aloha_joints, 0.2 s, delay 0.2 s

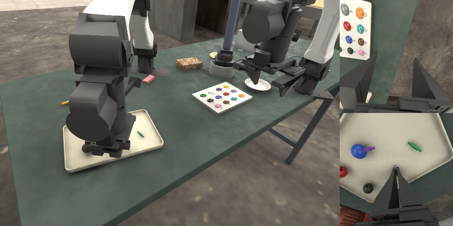R joints 7 45 66 69 91 2, 468 -255 16, -1 -2 -100, -8 100 -2, 5. L joints 45 18 87 78 92 1, 277 95 111, 0 6 -100, 69 72 4, 75. Camera 790 -109 375, -78 -9 -61, -16 99 6
[0.779, 0.309, 1.517, 1.355, 1.613, 0.015, 1.00, 0.114, 0.782, 1.157, 1.211, 1.586, 0.033, 0.06]

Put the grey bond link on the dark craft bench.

[0.779, 0.306, 1.519, 1.352, 1.612, -0.012, 1.00, 0.114, 0.785, 1.131, 1.244, 1.586, 0.033, 0.00]
